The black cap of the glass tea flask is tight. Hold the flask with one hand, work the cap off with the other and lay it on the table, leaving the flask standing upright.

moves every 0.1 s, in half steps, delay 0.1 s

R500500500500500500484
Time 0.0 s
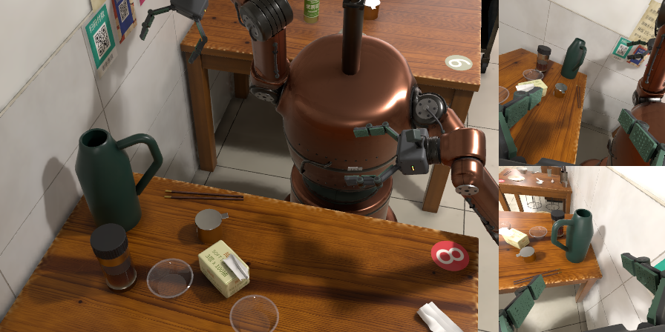C545 R437731592455559433411464528138e508685560 L556746498410533528525487596138e660798485

R495500486501500499500 L486506497499496499500
R488504464506500497500 L465516489497488497500
R477506431512502495500 L431530479495478494500
R468508404516502493500 L402540474493470493500
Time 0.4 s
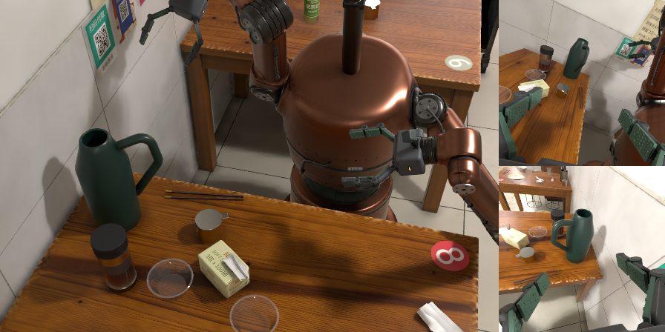C545 R436731587455561435411464528122e508688554 L551748496409535523520488597138e659797485

R463508384519502491500 L382544473493466493500
R463508376520502489500e533572412 L372544480493466496500
R465506374522502488500e544566427 L369540486493466498500
R469504373522502488500e540564438 L367538490492468500500e419468472
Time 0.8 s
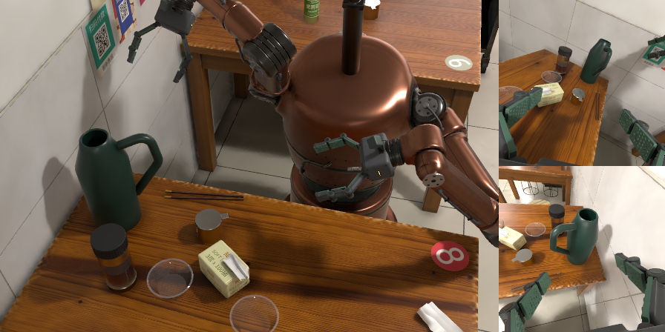C545 R430732569458570443409466525122e509698541 L532755492408539506502491600138e654792482

R470504372522504488500e529562443 L367536493493470501500
R472506370520504487500e530550459 L363536494493472501500
R476504369522502485500e521542467 L364536495494474503500
R480502371522502485500e507540469 L366534497494476503500
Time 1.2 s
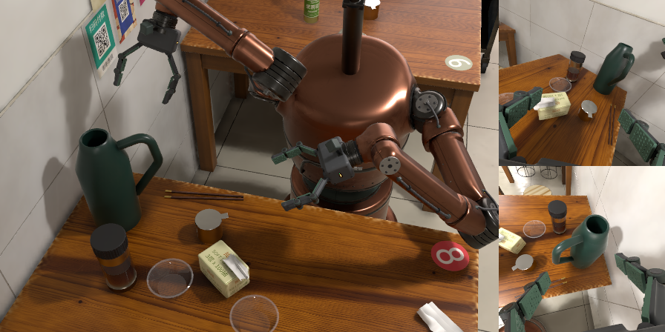C545 R424733544465582455407472522122e516710530 L507762491409539487484495599138e634786476

R480504371523502484500e497530476 L366534497496476504500
R482508369525502482500e491520484 L364536498496478504500
R488512369525502482500e476516486 L364538498494478505500
R489518371523502481500e468510492 L366538497494480505500
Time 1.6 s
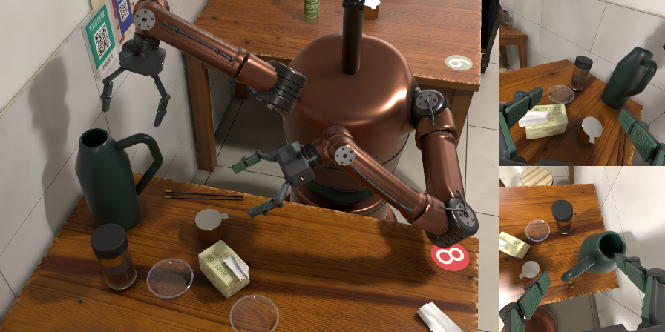C545 R421735522473591469404479520122e514714526 L484769490411537474471497596138e613785476

R490528372525502480500e452508493 L366540494496480504500
R489538376523502478500e438512492 L366542491496482504500
R489548382522502480500e432516492 L367546490496482504500
R487562389520502481500e425518493 L369548486494482505500
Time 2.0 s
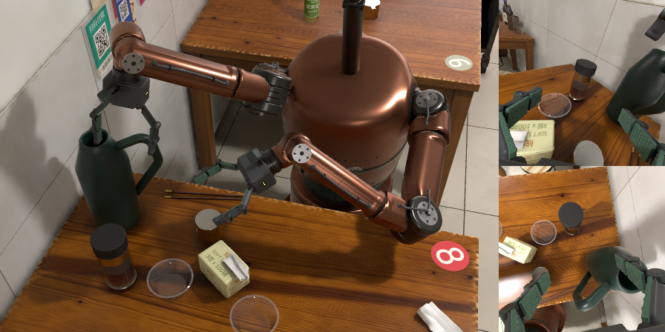C545 R419741500485598485402488519122e504717524 L461776488413534464461498592138e593786481

R482576396519502482500e421530492 L372554480496484504500
R479586407515502484500 L375556474496484504500
R476588421512502486500 L388558471496486504500
R475584435509502489500 L403556470496488504500
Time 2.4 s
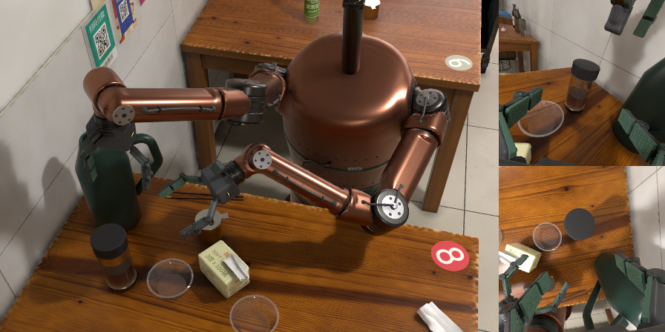C545 R416755483495600496402496519122e490724522 L439785484416532455453500588138e575788490

R480570453506500492500 L425548472497490503500
R484554465502500493500 L444536475
R489534480502500496500 L465524483499496501500
L483512491
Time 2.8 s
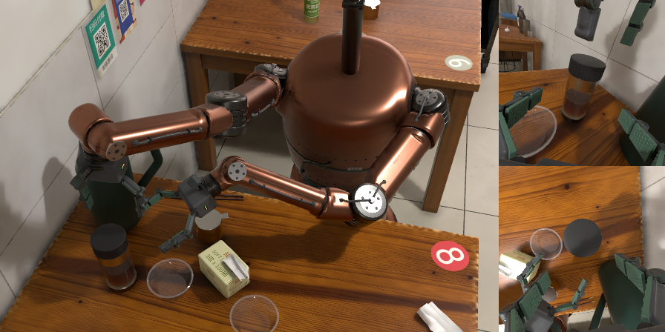C545 R413766476500600500402500520122e480731522 L428792480418530451449500586138e567789496

hold
R500500500
hold
hold
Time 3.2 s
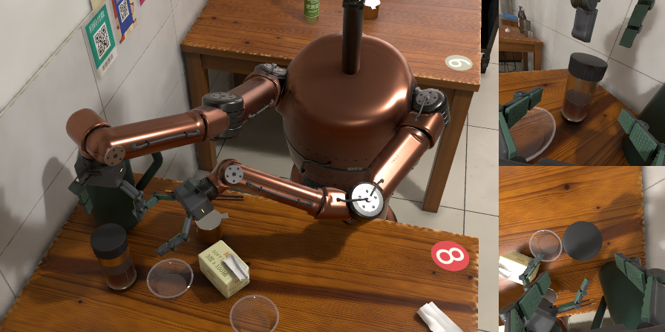C545 R413766476500600500402500520122e479731522 L427793479418530451448500586138e566789497

R499502501499502501488 L482508487
R497502500499506501500 L461514473e474478516
R496504498497508500500 L439522458501500501500e454462530
R496506498499508499500 L427528451500500503478e441448542
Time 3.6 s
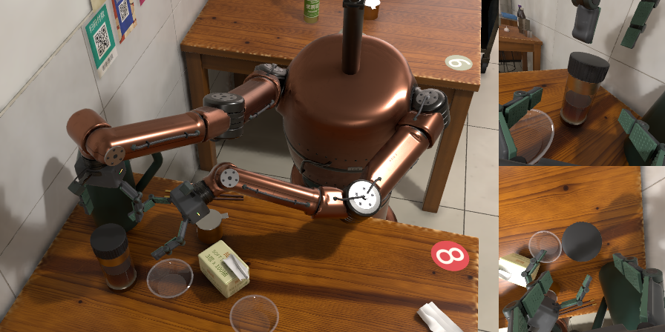C545 R412767475500600500403500522110e480732521 L422795476418530451448500586138e562786499

R497508497500508500500 L425528452e433440554
R497506497500506500500 L432522457499500501468e430440568
R499504499500504500500 L447514464e437454567
L464508473
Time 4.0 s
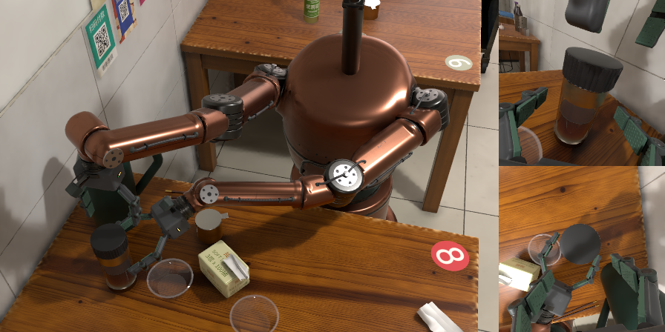C545 R412768475500600499403500526110e479732521 L409800468418530451448500586116e551777510

hold
L493500493
R503498500
L499498501500500500460
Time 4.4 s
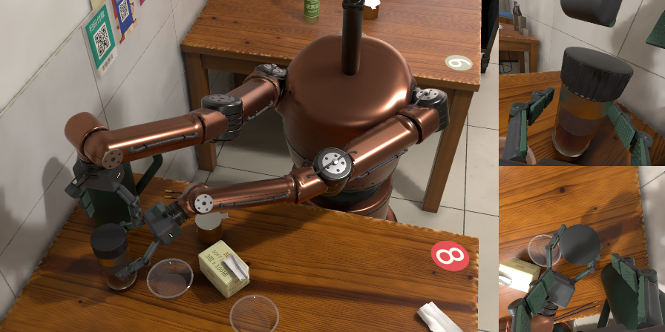C545 R412768475500600499404500526110e479732521 L407800466418529451448500586106e547775514

L501498501500500500460
L501498501500500500460
L501498501500500500460
L501498501500500500460
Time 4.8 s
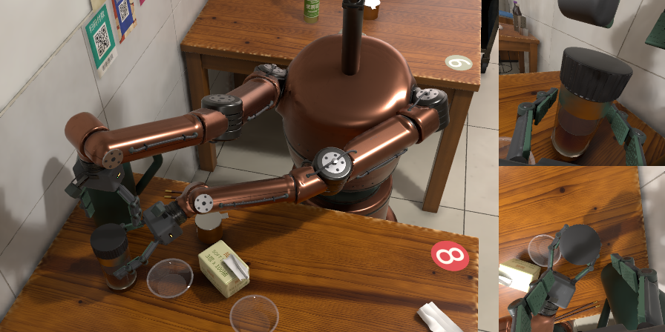C545 R412769475500600499404500526110e479732521 L407800466418530451448500586085e547775514

L501498501500500500460
L500498500500500500460
L500498500500500500490
L500498500500500500490
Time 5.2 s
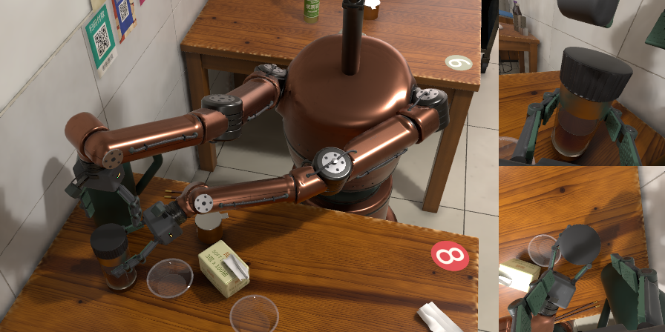C545 R412769475500600499404500526110e479732521 L407800466418530451448500586077e547775514

L501498501500500500490
hold
hold
hold
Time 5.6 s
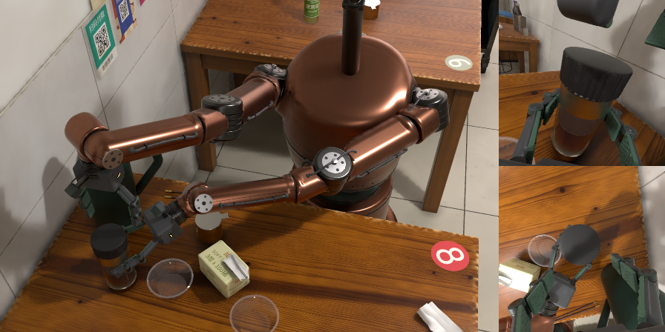C545 R412769475500600499404500526110e479732521 L407800466418530451448500586077e547775514

hold
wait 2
R501496501
L501496501
hold
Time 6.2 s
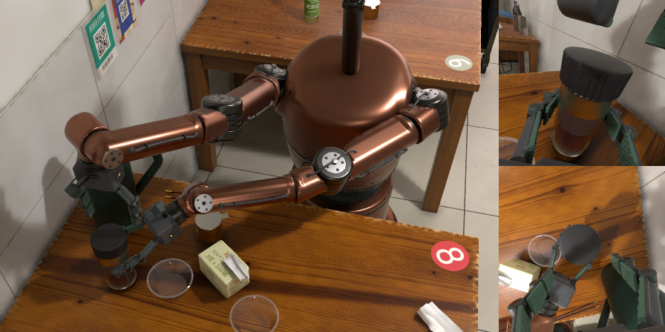C545 R412769475500600499404500526110e479732521 L407800466418530451448500586077e547775514

hold
L504490504
L507484510
L511482523e516484479
L517482536e522484471
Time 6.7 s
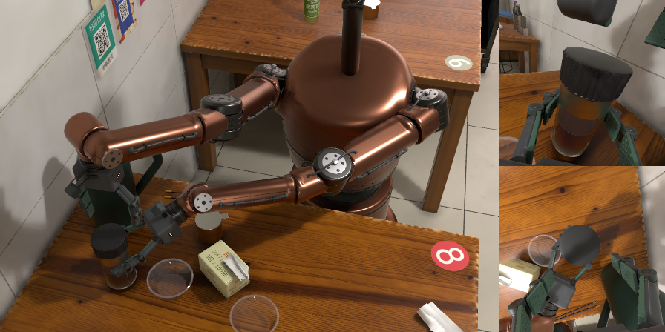C545 R411769475500600499404500526110e479732521 L407800467418530451448500585077e549775512

L521492540e525490468
L520498539
L516506526
L509506516
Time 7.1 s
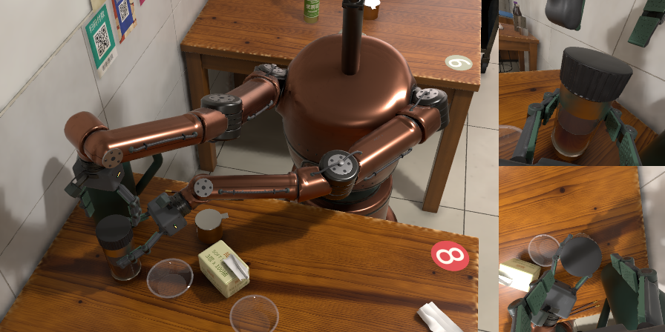C545 R411768475500600499404500526110e479732521 L410799473418530451448500586077e552774508

hold
hold
hold
R503532503
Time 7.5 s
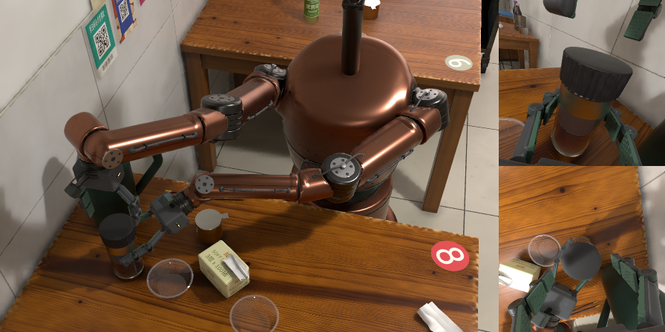C545 R411768475500600499404500526110e479732521 L411800474418530451448500586077e553774507

R504564502501498501494e532528476
R504582502e536534472
R503568500
R503540503
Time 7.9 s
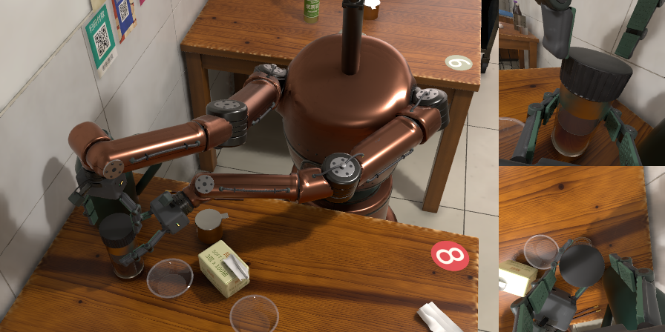C545 R412779475500600500403500525104e484737518 L411800474418530451448500586077e553774507

R501518501
hold
R501498501500498500460
R501498501500498500460
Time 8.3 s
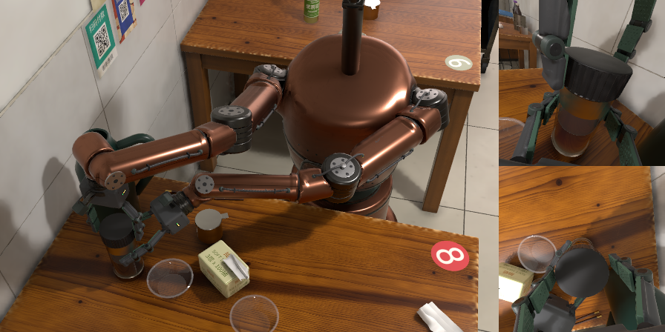C545 R412783475500600500403500525104e485738517 L411800474418530451448500586077e553774507

R503498503500500500460
R503498503500500500460
R501496501500500500460
R501496501500500500460
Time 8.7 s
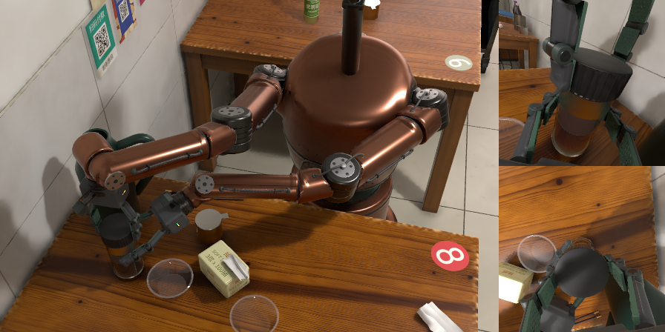C545 R412783475500600500403500525086e485738517 L411800474418530451448500586077e553774507

R501496501500500500490
R501496501500500500490
R501496501500500500490
hold
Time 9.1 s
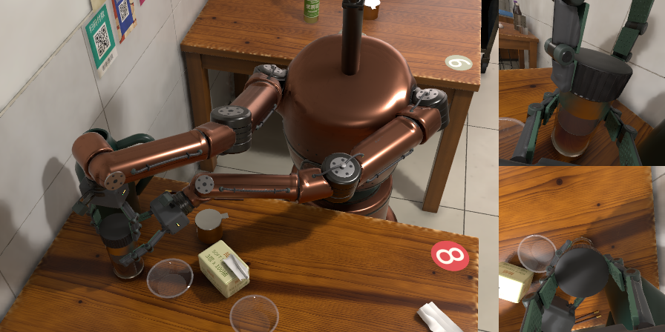C545 R412783475500600500403500525085e485738517 L411800474418530451448500586077e553774507

hold
hold
hold
hold
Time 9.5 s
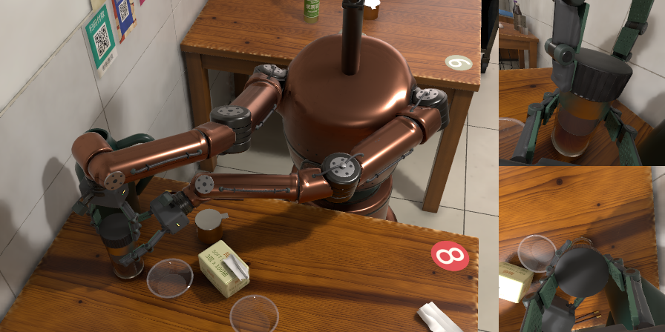C545 R412783475500600500403500525085e484738517 L411800474418530451448500586077e553774507

hold
hold
R501494501500478500500
R501494501500456500500
R503494503500426500500
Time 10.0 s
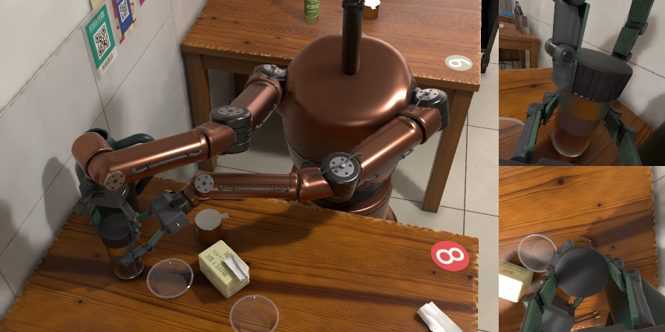C545 R412783475500600500402500521085e484738517 L411800474420530449446500584077e552774508

R501494501499402501500e504494502
R503494500501380501500
R503494500501366501500e501492504
R501494501501360501500
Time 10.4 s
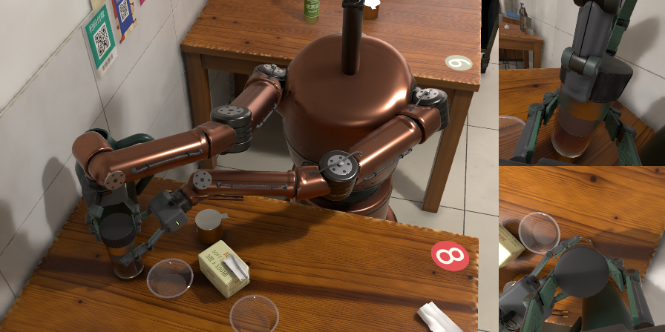C545 R412782475500600500409500458085e484738517 L411800475419530449447499585076e552774508

R503494500500362500500 L503498500499504501500
R501494501500366500500e503492506
R501494501500366500500
R501494501500366500500
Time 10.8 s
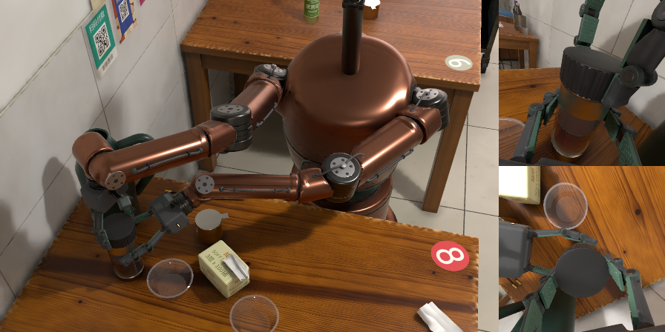C545 R412782475500600500468500405085e485737518 L411800474418530450448499585076e553774507

R501494501500366500500e498492504
R501494501500366500500
R501494501500368500500
R501494501500366500500e500490506
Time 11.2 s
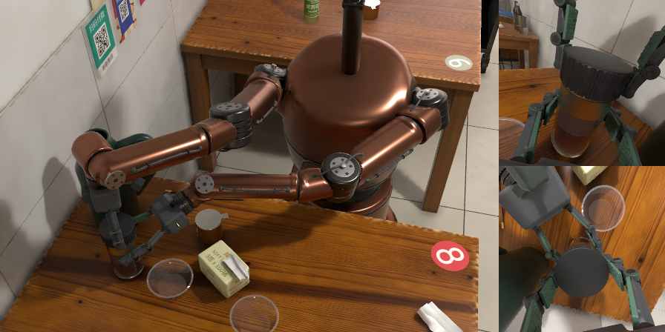C545 R412782475500600500545500411085e485736518 L411800474418530450448500585076e553774507

R501494501501366501500
R501494501501366501500
R501492501501368501500e501490504
R501492501500368500500e497488506
